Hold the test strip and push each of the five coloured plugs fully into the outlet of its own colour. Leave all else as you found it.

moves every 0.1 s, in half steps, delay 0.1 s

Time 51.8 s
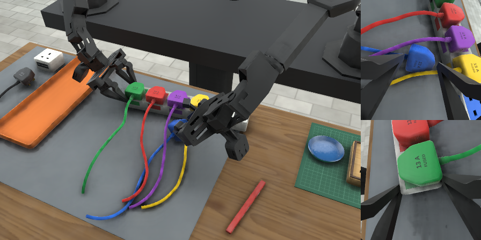C545 R462653427559579485470505405060 L498652394456576547570497571041

L501506498496502501475
hold
hold
hold
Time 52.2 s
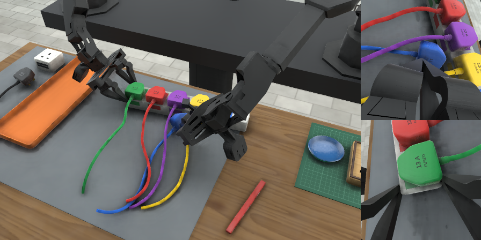C545 R462653427559579485469505405060 L498653395457577547571497570000

hold
R503470489494500500500 L498472490499500502500
R504460491491500498500 L498450490497498505540
R507458496 L498432490494498501540
R512458505 L496418491487494497540
R510464508493502498500 L492422510476494485521
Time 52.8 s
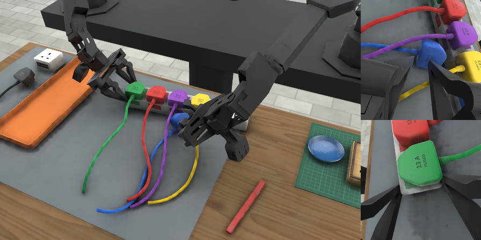C545 R463653428560579486471505404060 L499651392457578545570497572049

R506472507493502498500 L491432515466490478500
R503476503 L488436509456486474500
R500480502 L486442503452486473500
L488460503456488474500
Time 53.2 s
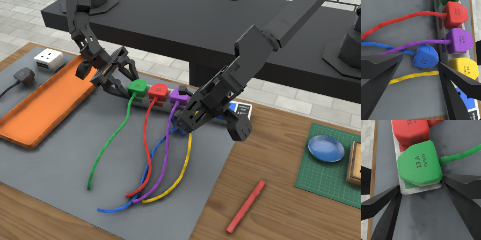C545 R464653430560579485469505405060 L499646395466588534565496576060

R500480500496498499500 L490478500463490476500
L485482498474494488500
L484484494
L486486493
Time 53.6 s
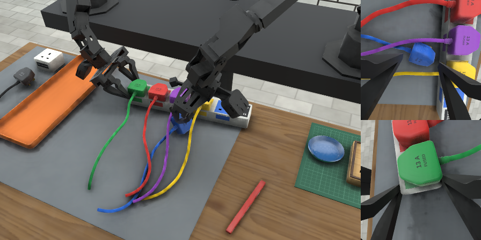C545 R464653430560578484469505405060 L499646396481597514559500581060

hold
hold
hold
L494498500497502503500
L497512503495506503500
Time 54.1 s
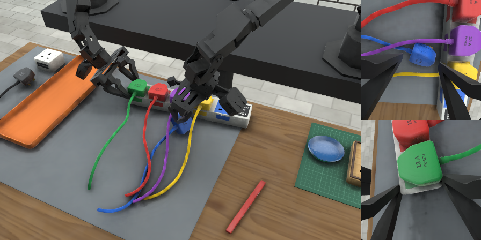C545 R464653430560578484469505405060 L499646396482598512559501581060

L498524509495508503500
L497528513495510503500
L495520512
L493512506
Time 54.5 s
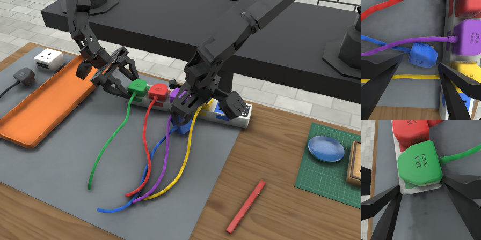C545 R464653430560578484469505405060 L499651397482598511562503578060

L494504501
hold
hold
L496498499499502502460
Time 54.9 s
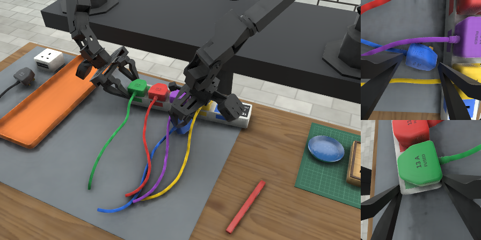C545 R464653430560578484469505405060 L499652398481598510563504578060

L496498499499502502460
L496496499499502502460
L496496499499500502490
L496496499499500502490
L496496501499500502490
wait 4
L492472494497500505507
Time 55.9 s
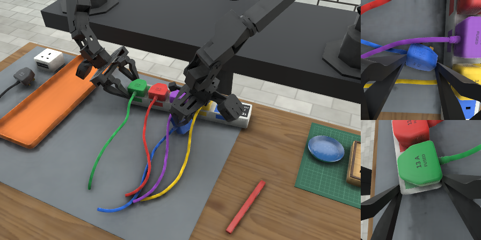C545 R464653430560578484469505405060 L499652398481598510563504578047

L491448488496500507500
L492426485494498508500
L495404487
L504384493493496506500
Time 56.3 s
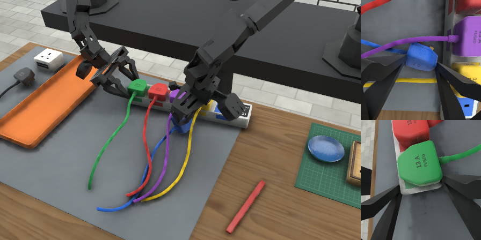C545 R464653430560578484469505405060 L499651398482598510563504578048

L518380508492492502500
L548386529488482493500
L577398553482472484500
L604420577475466475500
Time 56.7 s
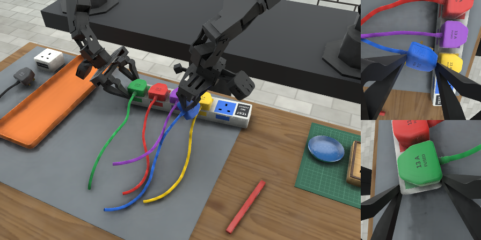C545 R464653430560578484469505405060 L505639399486599506557504582048

L619444590472462472500
L618474584473466474500
L603496567476470477500
L575518543484480483500
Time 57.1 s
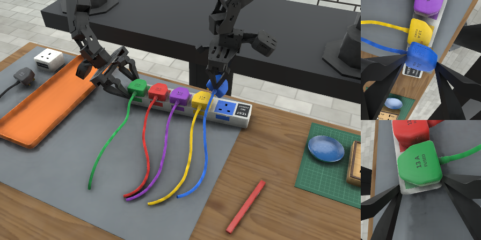C545 R464653430560578484469505405060 L523634413504600492538506592048

L546530526491490490500
L521526511495498497500
L505518503
L500510500498500500500
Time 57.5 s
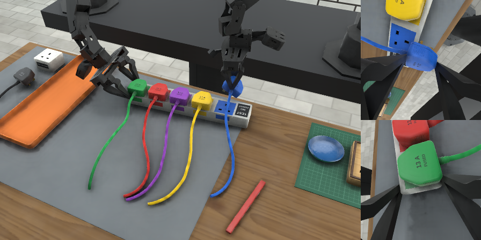C545 R464653430560578484469505405060 L532639418512599487532508594048

hold
hold
hold
L492496500501500512508
L488498501503502522500
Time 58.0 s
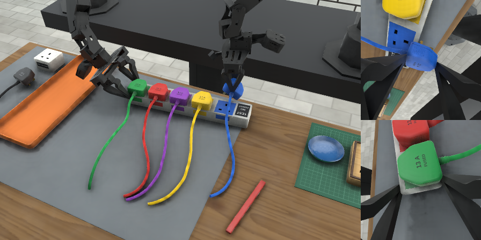C545 R464653430560579484469505405060 L532641418512598487532508594048

L484506504507502529500
L481506505511502534500
L482508509516502541508
L485506514522502548500
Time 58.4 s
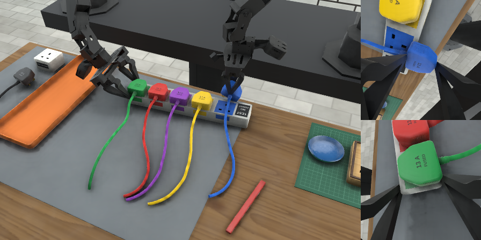C545 R464653430560579484469505405060 L531644419502600491533508594048

L487500516527502557508
L489494515530500563500
L491490515528498561500
L493490512527494557500
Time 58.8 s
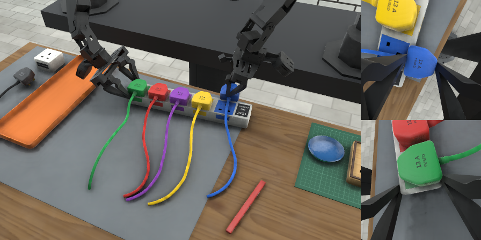C545 R464653431560579484469505405060 L529647422472596508538504593048

L492492510527492551500
L492494508529490549500
L493496506527488541500
L495500503519488528500
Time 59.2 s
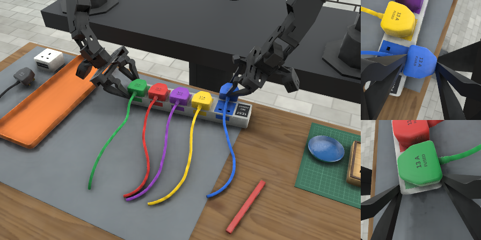C545 R464653431560579484469505405060 L529647424449584519540504592048

hold
hold
hold
L496478499499502502490
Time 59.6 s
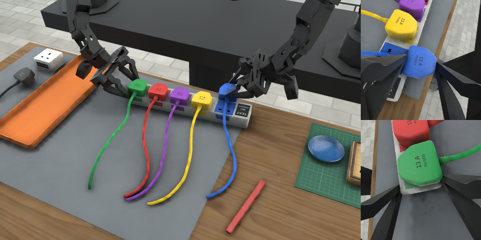C545 R464653431560579484469505405060 L528647424438576522536501593048

L488454495493506506500
L480428478489508507500
L472410455484512510500
L471426431483512508500
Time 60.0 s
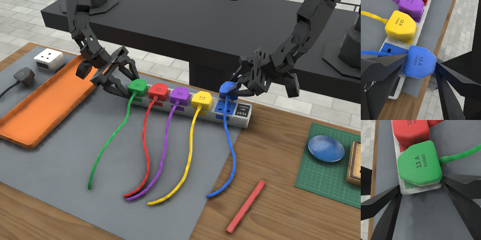C545 R464653431560579484469505405060 L528644424440576523537501593047

L473454418485510506500
L478482429487506505500
L482504453
L490516478
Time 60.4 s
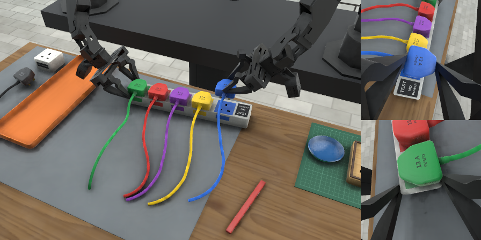C545 R464653431560579484469505405060 L525637414439577521541508591047

L494514491498502500500
L495508495
hold
L494494493
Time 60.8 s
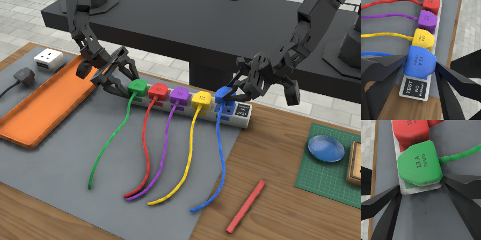C545 R464653431560579484469505405060 L525641412440577521543509590047

hold
hold
hold
hold
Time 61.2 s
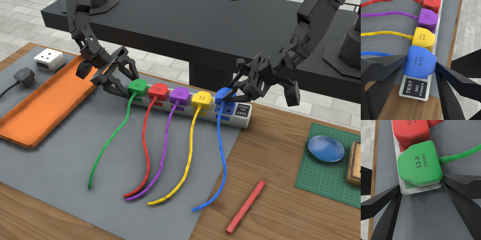C545 R464653431560579484469505405060 L525641412440578521543508590047

hold
hold
hold
hold
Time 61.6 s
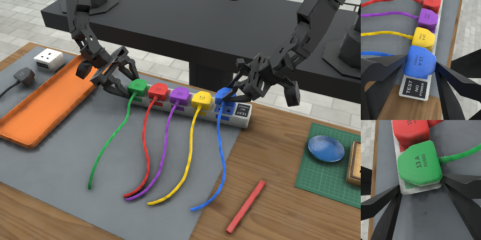C545 R464653431560579484469505405060 L525641412440578521543508590047

L492494494
L492498494
L495502495
L495506497500500502500
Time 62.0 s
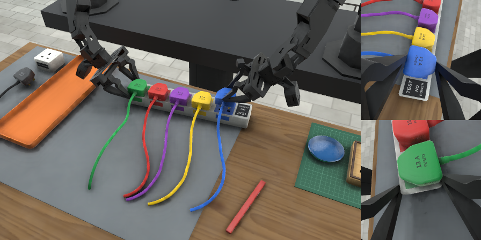C545 R464653431560579484469505405060 L525642412440578521543508590047

L497510497500500500500
L500516498501500498500
L502516500
hold
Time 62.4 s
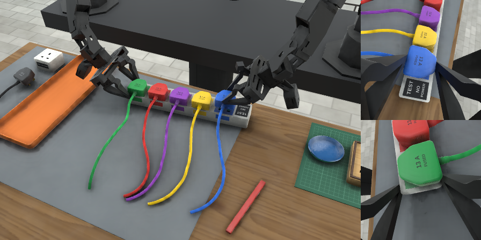C545 R464653431560579484469505405060 L525643412440577521542508590047

hold
hold
L508520506501500498500
L516540513500502494500
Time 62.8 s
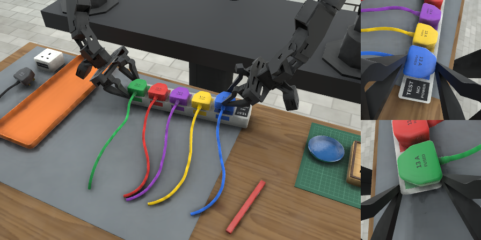C545 R464653431560579484469505405060 L525644412441578521542508590047

L530564519503502489500
L543580524506502482500
L545576524
L538566521506500482500
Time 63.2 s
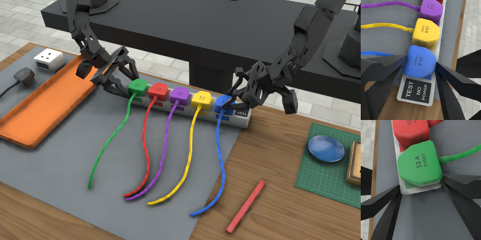C545 R464653431560579484469505405060 L525647412440577521542508590047

L517530512502502491500
R502482491496500499500 L493488496499500502510
hold
hold
